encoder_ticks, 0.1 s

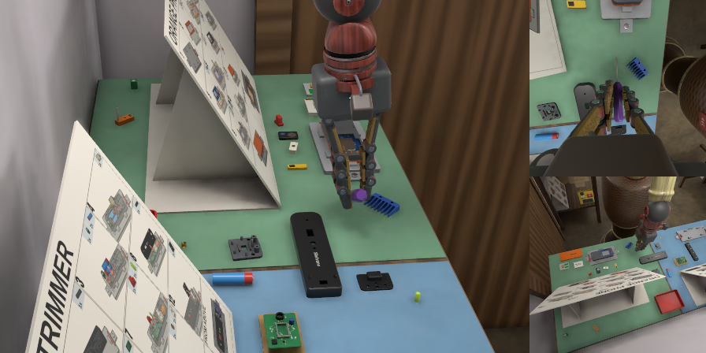R joints 26 15 37 102 -3 31 80, 429 -200 860, -12 2 -99, -97 23 12, 15. Torso joints 243. Base. Camera 839 571 1418, -29 -80 -53, -94 33 2
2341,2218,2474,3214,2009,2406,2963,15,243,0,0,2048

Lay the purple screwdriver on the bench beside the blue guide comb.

2328,2249,2480,3195,2015,2409,2971,12,243,0,0,2048
